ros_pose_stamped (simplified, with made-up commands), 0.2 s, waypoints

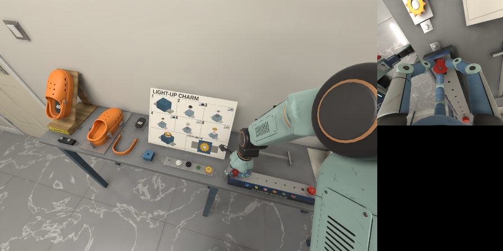R 396 107 61, 0 0 -100, 63 -78 0, 25, tips 0 -21 146, 18 10 146, -17 10 145. Base. Camera 47 230 730, 63 17 -76, 26 -97 0
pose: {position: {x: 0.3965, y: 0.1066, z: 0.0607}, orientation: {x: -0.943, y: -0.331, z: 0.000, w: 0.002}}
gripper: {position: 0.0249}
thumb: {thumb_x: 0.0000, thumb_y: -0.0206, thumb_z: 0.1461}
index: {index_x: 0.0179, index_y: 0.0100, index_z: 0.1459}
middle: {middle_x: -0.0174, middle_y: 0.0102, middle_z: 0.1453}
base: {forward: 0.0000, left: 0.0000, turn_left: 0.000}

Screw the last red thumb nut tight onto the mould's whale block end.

pose: {position: {x: 0.3965, y: 0.1067, z: 0.0612}, orientation: {x: -0.996, y: -0.084, z: 0.000, w: 0.002}}
gripper: {position: 0.0099}
thumb: {thumb_x: 0.0000, thumb_y: -0.0060, thumb_z: 0.1393}
index: {index_x: 0.0002, index_y: 0.0007, index_z: 0.1367}
middle: {middle_x: -0.0025, middle_y: 0.0011, middle_z: 0.1373}
base: {forward: 0.0000, left: -0.0002, turn_left: 0.000}
